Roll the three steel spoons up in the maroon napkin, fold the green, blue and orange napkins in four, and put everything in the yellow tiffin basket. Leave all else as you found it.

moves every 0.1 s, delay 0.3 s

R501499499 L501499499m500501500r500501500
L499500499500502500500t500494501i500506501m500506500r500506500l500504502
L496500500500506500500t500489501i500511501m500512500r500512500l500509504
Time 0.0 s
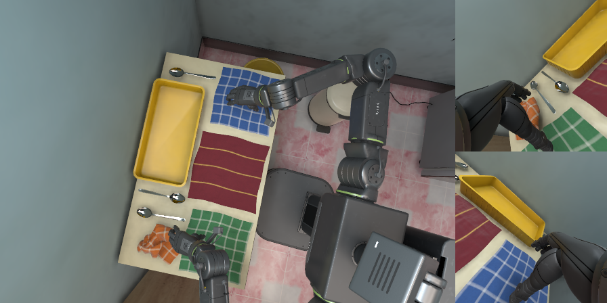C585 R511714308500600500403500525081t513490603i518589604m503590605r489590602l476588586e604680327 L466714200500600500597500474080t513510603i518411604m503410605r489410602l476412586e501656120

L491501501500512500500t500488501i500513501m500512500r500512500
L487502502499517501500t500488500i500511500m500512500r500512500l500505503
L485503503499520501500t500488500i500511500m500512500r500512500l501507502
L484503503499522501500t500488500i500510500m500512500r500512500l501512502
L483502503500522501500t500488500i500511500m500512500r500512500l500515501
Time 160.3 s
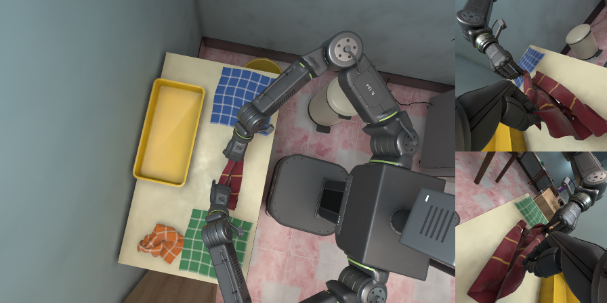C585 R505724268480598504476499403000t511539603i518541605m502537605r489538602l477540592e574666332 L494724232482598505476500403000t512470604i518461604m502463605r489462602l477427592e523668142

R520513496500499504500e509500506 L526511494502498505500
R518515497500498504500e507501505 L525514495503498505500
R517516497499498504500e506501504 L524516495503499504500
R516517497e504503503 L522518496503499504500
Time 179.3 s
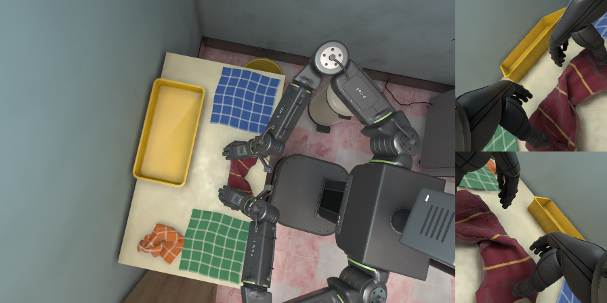C585 R508741266500600500401500490067t512500605i518580605m504579605r490580602l477578591e569674330 L504736232500600499593499464071t512503605i518419606m504419605r489418602l477418589e520664153

R501505500 L501511499
R501503500 L501506499
L501503500
hold
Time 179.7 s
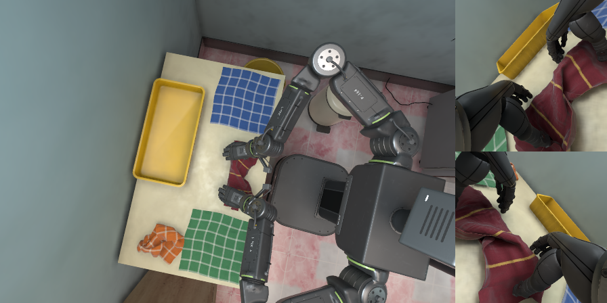C585 R508744266500600500401500489067t512500605i518580605m504579605r490580602l477578591e569675330 L504743232500600500593500465071t512503605i518419606m504419605r489418602l477418589e519668154

hold
hold
hold
Rt500501500i500498500m500497500r500498500l500497501 Lt500497500i500501500m500503500r500503500
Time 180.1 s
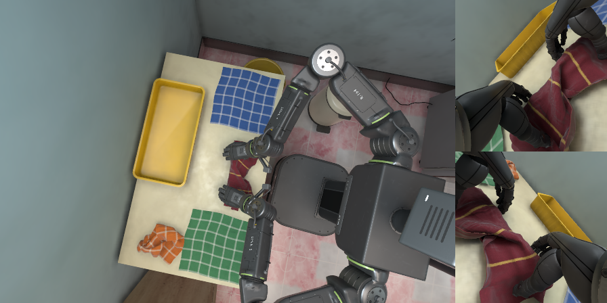C585 R508745266500600500401500490067t512500605i518580605m504579605r490580602l477578591e569676330 L504745232500600500593500464071t512503605i518419606m504419605r489418602l477418589e519669155

Rt500503500i500496500m500495500r500495500l500495501 Lt500495500i500503500m500505500r500505500l500502501
Ri500496500m500495500l499495501 Lm500505500r500505500
Rt500503500i500496500m500495500r500495500l499497500 Lt500496500i500503500m500505500r500505500l500502501
Rt500503500i500496500m500495500r500495500l499500499 Lt500496500i500503500m500505500r500505500l500504501
Rt500503500i500496500m500495500r500495500l499502498 Lt500496500m500505500r500505500l500504502
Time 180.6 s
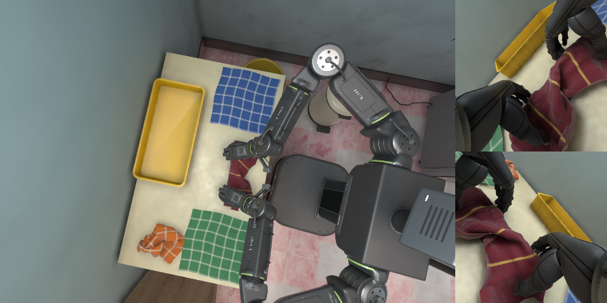C585 R508745266500600500401500490062t512501605i518577605m504576605r490577602l478572593e569676330 L504745232500600500593500465065t512500605i518421606m504422605r489422602l477419589e519669155

Rt500503500i500496500m500495500r500495500 Lt500496500i500503500m500505500r500505500
Rt500503500i500495500m500495500r500495500 Lt500496500m500505500r500505500l500507501
Rt500503500m500495500r500495500l500497499 Lt500496500i500503500m500505500r500505500
Rt500503500i500495500m500495500r500495500l500494500 Lt500496500m500505500r500505500l500505500
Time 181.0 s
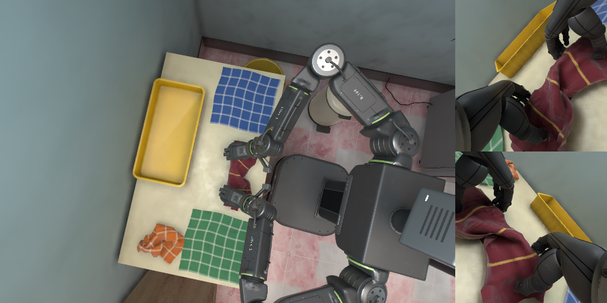C585 R508745266500600500401500490053t513505605i518572605m504570605r490571602l477569593e569676330 L504745232500600500593500465056t513495605i518424606m504428605r489428602l476423591e519669155

Rt500504500i500495500m500495500r500495500l500494500 Lt500496500i500503500m500505500r500505500l500504500
Ri500495500m500495500r500495500l500494500 Lt500496500i500503500m500505500r500505500l500505500
Rt500504500i500495500m500495500r500495500l500494500 Lt500496500m500505500r500505500l500505500
Rt500505500i500495500m500495500r500495500l500494500 Lt500496500i500503500m500505500r500505500l500505500
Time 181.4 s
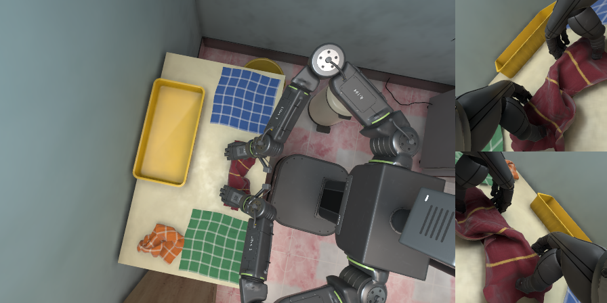C585 R508745266500600500401500490044t513508605i518567605m504563605r490565602l477566591e569676330 L504745232500600500593500465047t512491605i518428606m504434605r489434602l477430592e519669155

Rt500505500i500494500m500495500r500495500l500495500 Lt500495500i500503500m500506500r500505500l500505500
Rt500506500i500494500m500495500r500495500l500495500 Li500504500m500506500r500505500l500505500
Ri500493500m500495500r500495500l500495500 Lt500495500i500505500m500507499r500505500l500505500
Rt500502499i500492499m500494499r500495500l500495500 Lt500499500i500506500m500508499r500506500l500505500
